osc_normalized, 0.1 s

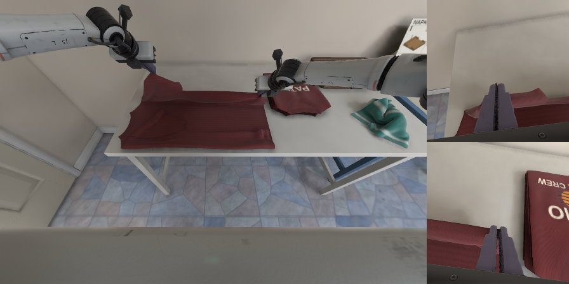R 735 -230 890, 68 0 -74, 0 -100 0, 6. L 742 260 997, 67 0 -74, 0 -100 0, 3. Base. Head 0 55. Camera 142 0 1313, 57 0 -82, 0 -100 0

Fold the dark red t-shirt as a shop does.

[-0.028, 0.000, 0.003, 0.000, -0.006, -0.007, 0.89, -0.081, -0.001, -0.004, 0.003, -0.007, 0.001, 1.00, 0.000, 0.000, 0.000, 0.000, 0.000]
